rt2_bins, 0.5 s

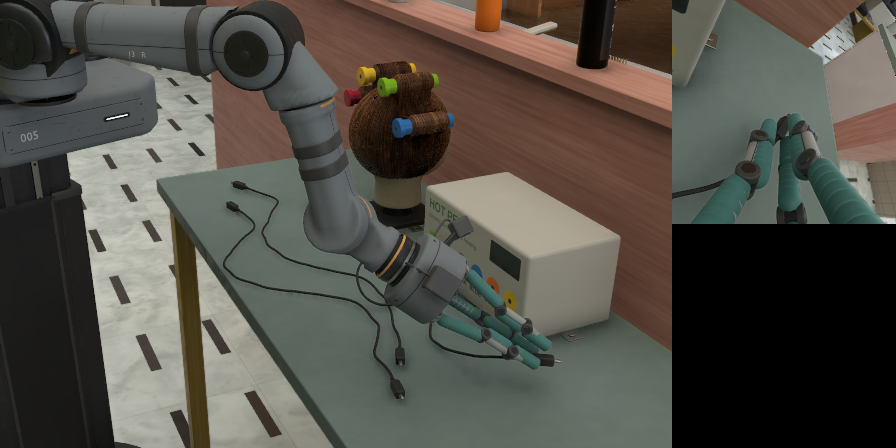R 727 359 57, 65 54 -54, 41 35 84, 16. Base. Camera 1252 -440 659, -68 60 -42, 66 75 0

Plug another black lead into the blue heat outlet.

0 49 132 153 128 129 184 255 128 128 128
